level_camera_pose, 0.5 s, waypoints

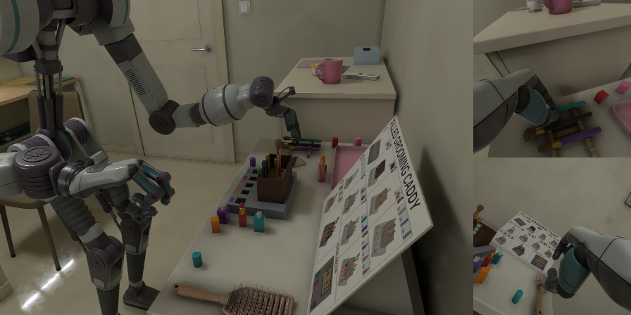R -177 366 535, 65 74 -15, 72 -67 -17, 12, tips 24 36 133, 26 81 135, 9 54 93. L 202 495 1174, 36 91 -20, -30 -9 -95, 0, tips 21 -45 153, 24 -71 155, 9 -54 81. Base. Camera 528, -3 44 90, 100 7 0
R456592384565574485572433483012t500500500i500500500m500500500 L551624544536591480470491405000t500500500i500500500m500500500 B500500500

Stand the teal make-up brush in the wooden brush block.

R455592384565574485572433483011i500499500 L551619544537591480470492405000t501491498i502508497m500500498 B501501500
